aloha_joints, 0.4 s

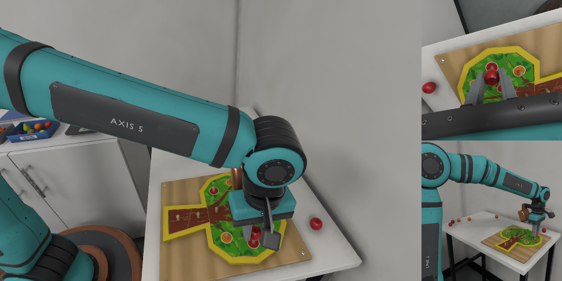R joints 42 2 108 0 70 -103, 505 -403 60, 0 0 -100, -87 49 1, 26. Base. Camera 299 -536 483, 48 64 -60, 78 -62 -4
[0.736, 0.038, 1.885, -0.001, 1.221, -1.790, 0.24, 0.000, 0.000, 0.000]

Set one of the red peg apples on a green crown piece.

[0.737, 0.041, 1.893, -0.004, 1.210, -1.790, 0.00, 0.000, 0.000, 0.000]
